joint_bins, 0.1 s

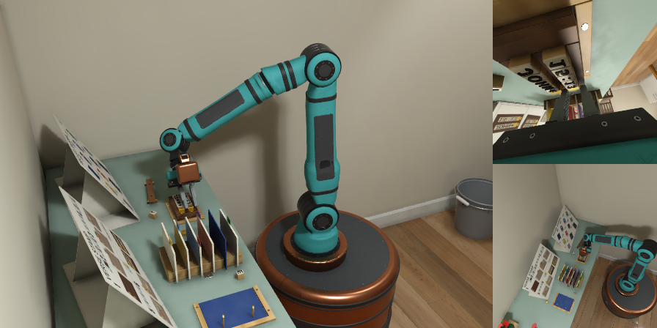R joints 18 -1 122 44 76 -121, 574 -10 47, 5 69 -72, -100 8 0, 22. Camera 983 1247 960, -38 -78 -50, -90 44 -1

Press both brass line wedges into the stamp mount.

127 127 127 126 129 131 51
